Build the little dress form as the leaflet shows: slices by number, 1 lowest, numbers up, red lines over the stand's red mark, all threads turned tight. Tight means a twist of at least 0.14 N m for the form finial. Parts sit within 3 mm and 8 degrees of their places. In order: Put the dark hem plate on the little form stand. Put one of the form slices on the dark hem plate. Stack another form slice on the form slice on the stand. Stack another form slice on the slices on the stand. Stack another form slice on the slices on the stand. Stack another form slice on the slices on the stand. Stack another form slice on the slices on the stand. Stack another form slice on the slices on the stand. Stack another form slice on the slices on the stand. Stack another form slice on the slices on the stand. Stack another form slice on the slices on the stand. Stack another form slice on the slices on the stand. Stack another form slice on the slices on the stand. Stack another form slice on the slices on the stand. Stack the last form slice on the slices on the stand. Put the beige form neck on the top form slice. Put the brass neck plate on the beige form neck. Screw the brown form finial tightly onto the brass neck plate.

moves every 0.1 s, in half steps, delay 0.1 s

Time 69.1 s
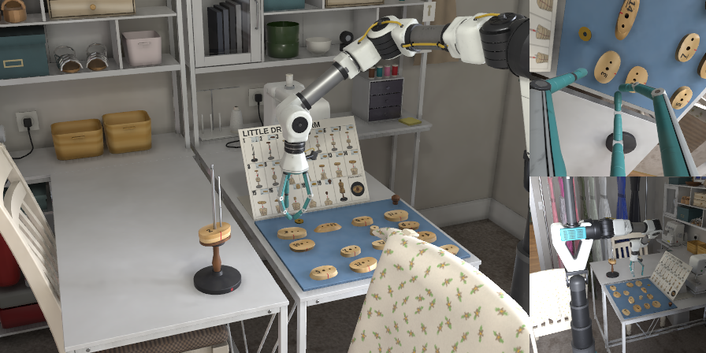C523 R514714671498600499520500402047t500428699i507505700m493504700e583586699

R509546506501506497500
hold
hold
hold
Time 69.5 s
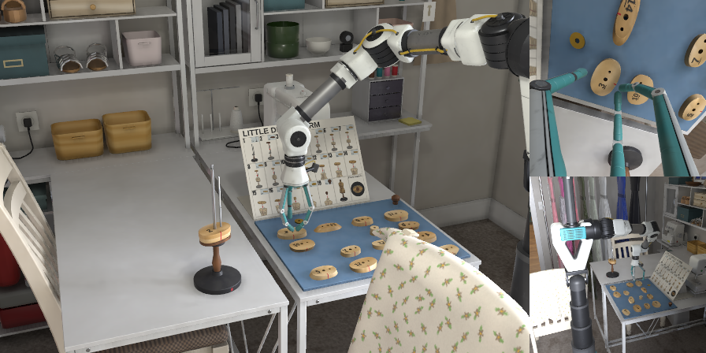C523 R515722672500600500517500401047t500428699i507505700m493504700e580591696

hold
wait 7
R503508498
R503520498500498500500
R503534498
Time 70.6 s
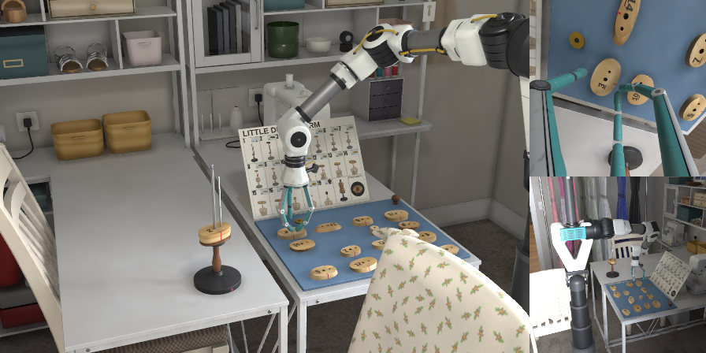C523 R515723672500600500517500401047t500428699i507505700m493504700e580591696

R501538497500496500500
R502532499
R503524498
hold
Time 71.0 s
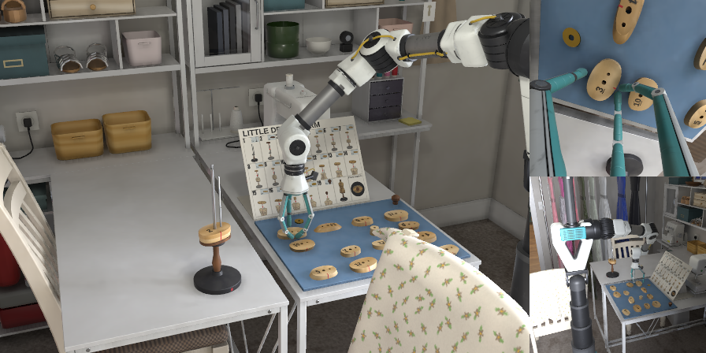C523 R515729672500600500519500402047t500428699i507505700m493504700e578594693

hold
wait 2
Rt500505500i496497500m504497500
hold
Rt500505500i495497500m505497500
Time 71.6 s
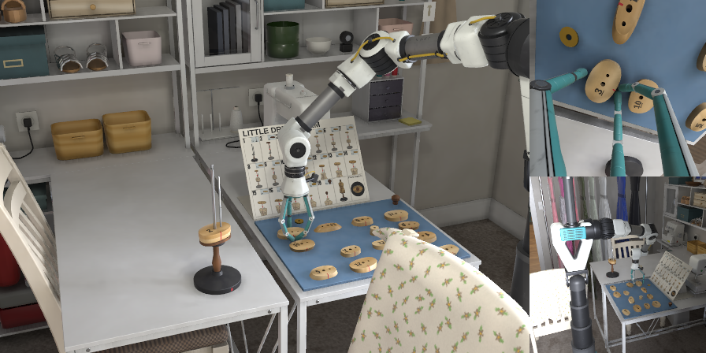C523 R515730672500600500519500402044t500430699i507504700m493504700e578595693

Rt500505500
Rt500505500m503499499
Rt500502500i495498498m505498498
Rt500506501i490495496m510495496
Rt500508501i489494495m511494495
Rt500508500i488494495m512494495
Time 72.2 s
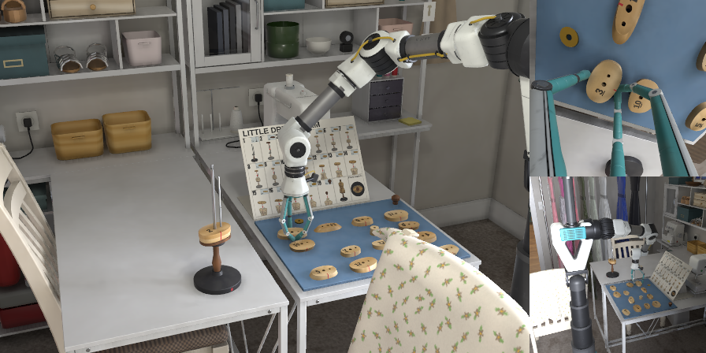C523 R515730672500600500519500402036t500436700i505502700m496502700e578595693

hold
R502490499
R502474499
R499450496501498502500
R499426491503494501500
R493402478502490499500
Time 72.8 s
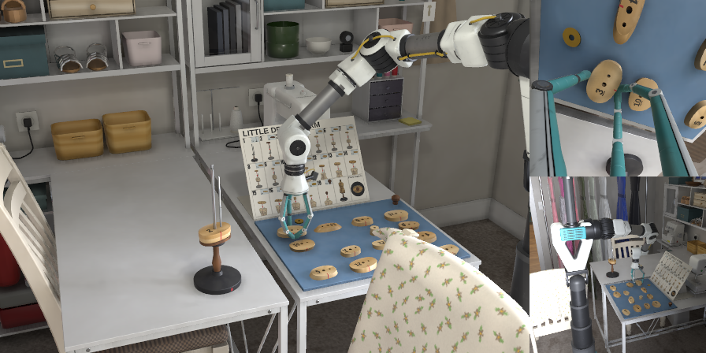C523 R515727672500600500519500402036t500436699i504502700m496502700e579594694

R479380461500486500500
R466364444500482500500
R458354432500482500500
R455352427502480499500e479462490
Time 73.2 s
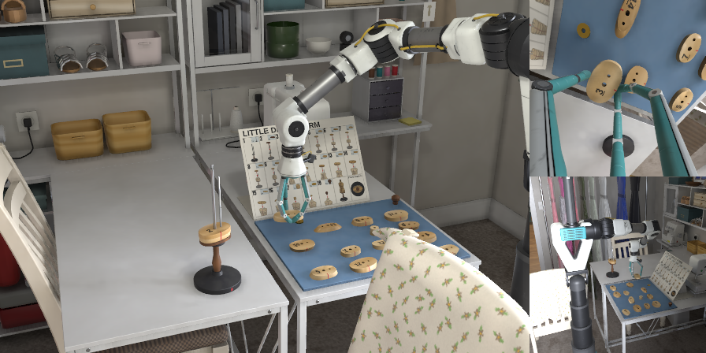C523 R513713669499600500524500403036t500436699i504502700m496502700e581587697

R454352425501480497500e472464482
R454350425501480497500
R454350425499480498500
R453352423500482500500
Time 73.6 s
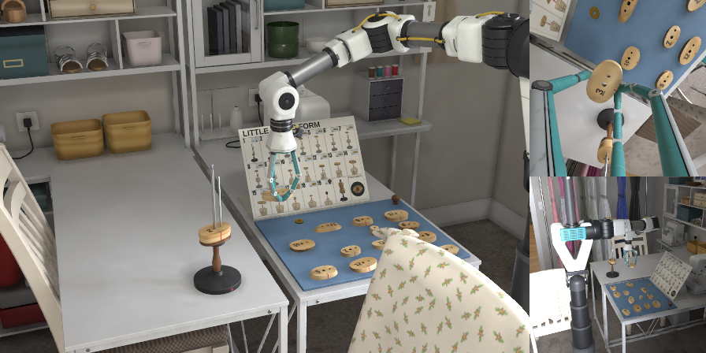C523 R504687656500600500536500407036t500436699i504502700m496502700e578581695

R453352423500480500500
R449356418500480500500
R446362413502480499500
R440376403502480499500
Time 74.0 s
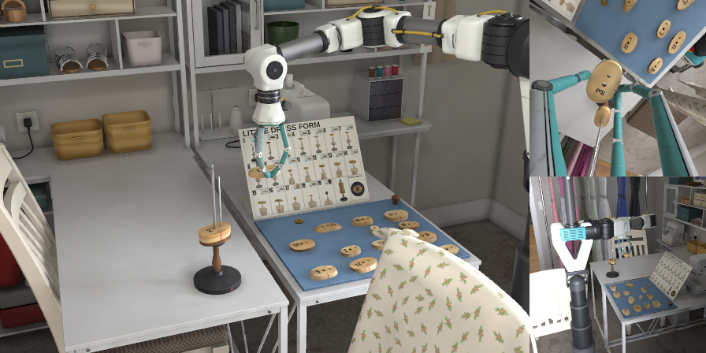C523 R496664644500600500546500411036t500436699i504502700m496502700e571576690

R431392390500478500500
R423414378500478500500
R417436368501478502500e415476369
R418460367501480502500e420480359
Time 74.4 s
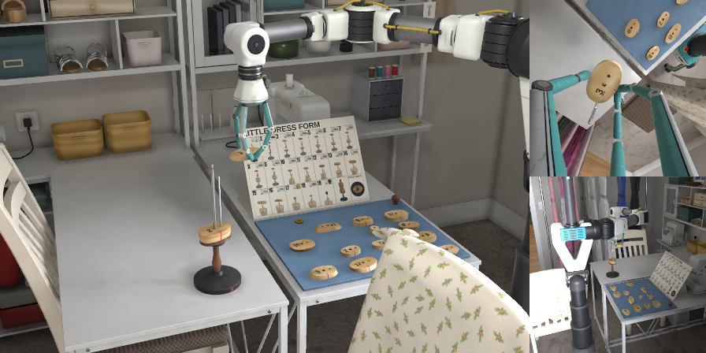C523 R485646628500600500556500417036t500436699i504502700m496502700e560572677

R422478372501482502500
R435490392501484502500
R450494420499488503500
R469498449
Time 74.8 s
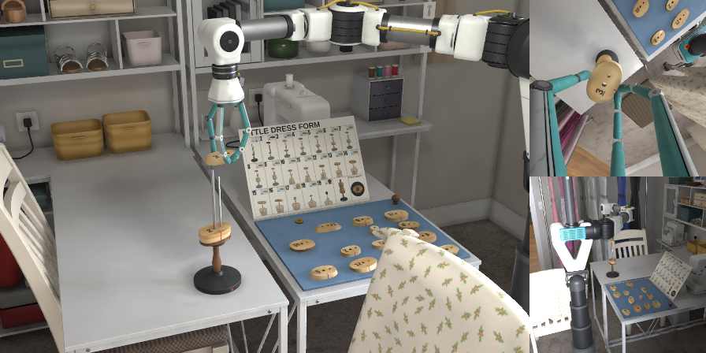C523 R472642607501600500564500423036t500436699i504502700m496502700e548569654

hold
hold
hold
R503496498
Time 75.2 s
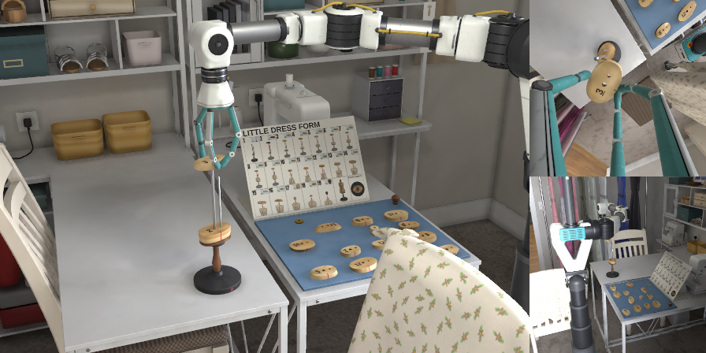C523 R467642601500600500567500425036t500436699i504502700m496502700e545569646

hold
hold
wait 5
R504498517t500508501i487493495m513493495
R502500537499500498500t500509500i486493494m513492494
